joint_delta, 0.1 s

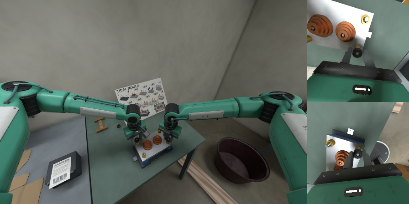R joints 93 32 -105 114 -94 77 114, 497 -92 109, 0 0 -100, -54 -84 0, 28. L joints 100 29 -114 114 91 -69 115, 492 91 106, -1 0 -100, -55 84 1, 37. Torso joints 633. Base. Camera 143 -1 639, 81 -1 -59, -1 -100 0

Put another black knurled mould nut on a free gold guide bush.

R495502507502497503779490 L505500498502502503721500 T498 B500500500
